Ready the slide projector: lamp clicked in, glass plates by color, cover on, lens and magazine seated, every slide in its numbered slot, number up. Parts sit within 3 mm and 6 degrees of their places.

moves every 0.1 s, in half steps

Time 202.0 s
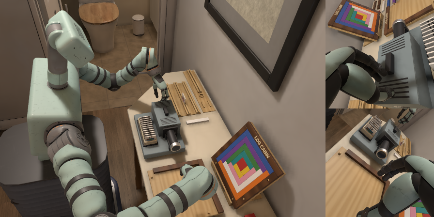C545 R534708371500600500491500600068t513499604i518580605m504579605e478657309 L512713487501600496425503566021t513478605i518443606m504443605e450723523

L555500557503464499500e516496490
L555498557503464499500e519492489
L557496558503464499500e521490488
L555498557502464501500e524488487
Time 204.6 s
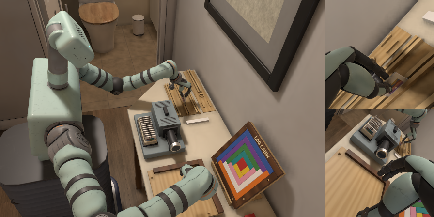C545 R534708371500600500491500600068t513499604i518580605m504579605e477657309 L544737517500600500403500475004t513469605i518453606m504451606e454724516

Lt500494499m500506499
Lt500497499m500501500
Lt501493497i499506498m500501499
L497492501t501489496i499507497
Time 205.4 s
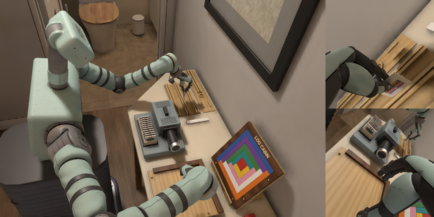C545 R534708371500600500491500600068t513499604i518580605m504579605e477657309 L543726517500600500402500479000t512467604i518456606m504454605e458720516

L484420488496534500500
L475426482496536500500
L467440476497536501500
L461454470497536501500
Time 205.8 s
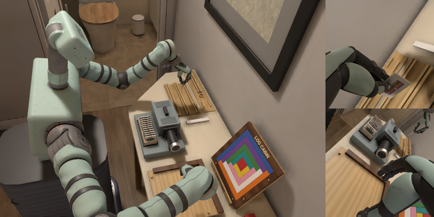C545 R534708371500600500491500600068t513499604i518580605m504579605e477657309 L539710513500600497400500505000t512467604i518456606m504454605e462715518

L462468469496536500500
L465480472496536500500
L460488468496538500500e494504504
L454492461496538500500e491508505
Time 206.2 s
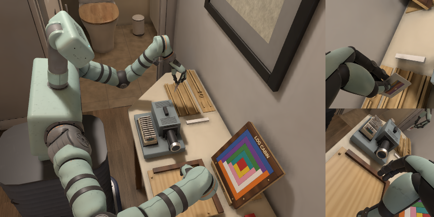C545 R534708371500600500491500600068t513499604i518580605m504579605e477657309 L531706506499600495406501533000t512467604i518456606m504454605e461715519

L446494455496536500500e483506518
L440498449495536502500e474502536
L437500446495536502500e476502533
L435500445495538502500e481504517
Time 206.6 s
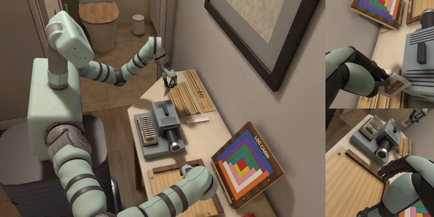C545 R534708371500600500491500600068t513499604i518580605m504579605e477657309 L519705495498600494418502557000t512467604i518456606m504454605e456717525

L435498445495538502500e485506508
L437498446495536502500e488506506
L438500444496536503500e492506503
L441500448496538503500e494506499
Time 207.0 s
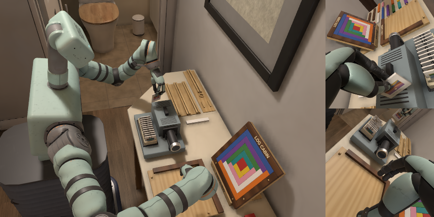C545 R534708371500600500491500600068t513499604i518580605m504579605e478657309 L506705482496600492437503577000t512467604i518456606m504454605e453718527

L451502459495538502500
L462510469495536502500
L465532470495536502500
L467554471495534502500
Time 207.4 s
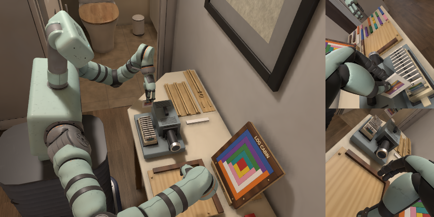C545 R534708371500600500491500600068t513499604i518580605m504579605e478657309 L497709474493599491461505592000t512467604i518456606m504454605e451721525

L478564481497526501500
L490562493498516499500
L496538500
L496512503500502500500
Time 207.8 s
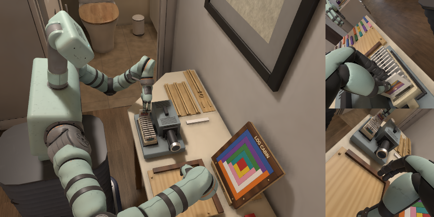C545 R534708371500600500491500600068t513499604i518580605m504579605e478657309 L494721472492599490473507596000t512467604i518456606m504454605e445729519

L497498501
hold
L497496501500498500500
L499498502501490503500
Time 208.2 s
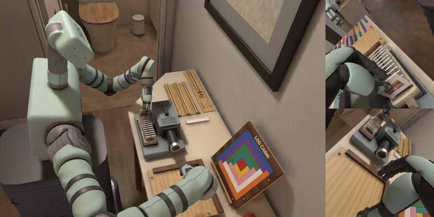C545 R534708371500600500491500600068t513499604i518580605m504579605e478657309 L494721472492599491473507596000t512467604i518456606m504454605e445728519

L499498502500482504500
L497500501499486502500
L497502501500494500500
L497504501
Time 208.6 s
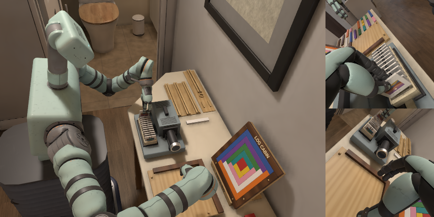C545 R534708371500600500491500600068t513499604i518580605m504579605e478657309 L494722472491599490465506593000t512467604i518456606m504454605e444729519

L499506502t502492497m500504498
L502504501
L504502502
L499504502502500496500
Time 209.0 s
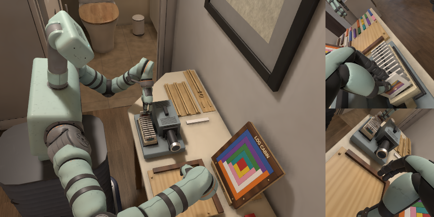C545 R534708371500600500491500600068t513499604i518580605m504579605e478657309 L495723472490599490465506593000t513467604i518456606m503455605e443730518

L493508501502500492500
L489512499502500487500
L487514498504500486500
L491510500502500490500
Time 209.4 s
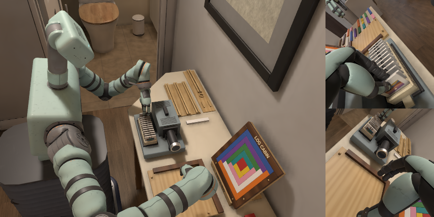C545 R534708371500600500491500600068t513499604i518580605m504579605e478657309 L493726471498600492465507593000t513467604i518456606m503455605e439734514

L496502500
hold
hold
Lt501493498i499505498m500502499
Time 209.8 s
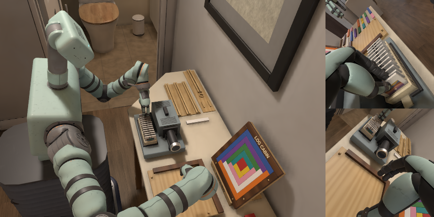C545 R534708371500600500491500600068t513499604i518580605m504579605e478657309 L493727471500600492465507593000t513467604i518456606m503455605e438735513

L497496501t500498500i500502500m500501500
Lt500501500i500499500m500499500
L497496501t500501500i500498500m500498500
Lt500502500i500498500m500498500
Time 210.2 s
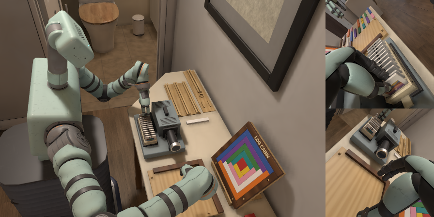C545 R534708371500600500491500600068t513499604i518580605m504579605e478657309 L493727471500600492465507593001t512469605i518455606m503454605e438735513

L497490501t500502500i500497500m500497500
L497468501t500505500i500493500m500494500
L498442504t500510499i500487499m500489500e538464538
L499424517t501515499i500484499m500485500e546448553
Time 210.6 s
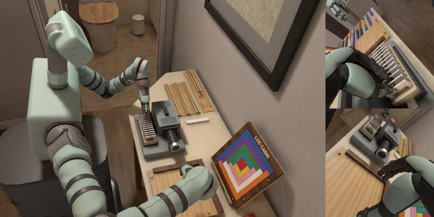C545 R534708371500600500491500600068t513499604i518580605m504579605e478657309 L493720471500600492465507593012t512473605i518449606m503448605e442731518

L498416532t501514500i500485500m500487501e543438564
L498422552m500492500e527436568
L497434567500500500500e509442564
L498448565e498454552
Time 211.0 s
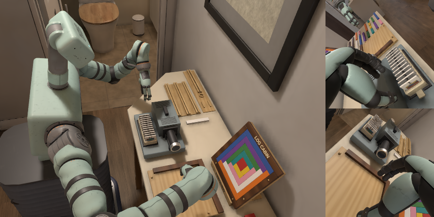C545 R534708371500600500491500600068t513499604i518580605m504579605e478657309 L493704482500600493465507593039t513487605i518434606m503435605e448717533

L498460552m500499500e495464538
L497478530
hold
hold
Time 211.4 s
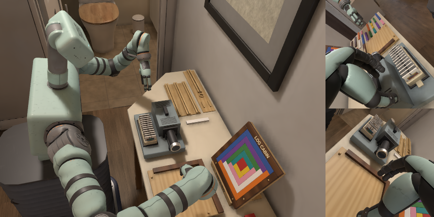C545 R534708371500600500491500600068t513499604i518580605m504579605e478657309 L493699489500600492465507594040t513487605i518434606m503434605e447712538

L500498500
hold
hold
hold
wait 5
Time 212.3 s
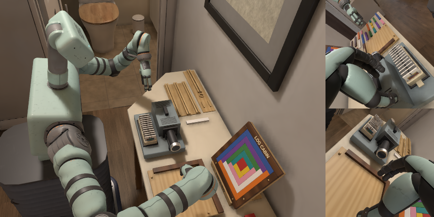C545 R534708371500600500491500600068t513499604i518580605m504579605e478657309 L493699489500600493465507594040t513487605i518434606m503434605e447712538

hold
hold
hold
hold
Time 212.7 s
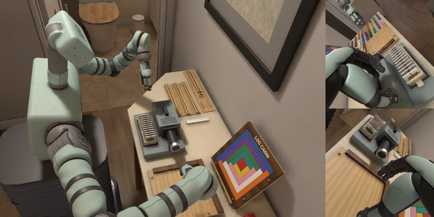C545 R534708371500600500491500600068t513499604i518580605m504579605e478657309 L493699489500600493465507594040t513487605i518434606m503434605e447712538

done
